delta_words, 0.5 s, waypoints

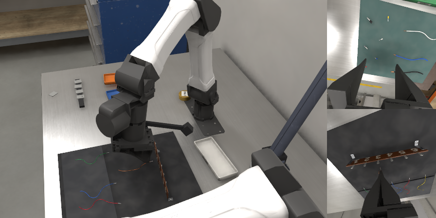R -40 646 617, -11 99 -2, 20 0 -98, 0. L -22 592 198, 7 100 5, 28 3 -96, 75. Camera 697, 0 61 79, 100 0 0

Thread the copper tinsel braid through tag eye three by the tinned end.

R right 10 up 3 away 1 tipaway 1 ccw 1 tipright 1
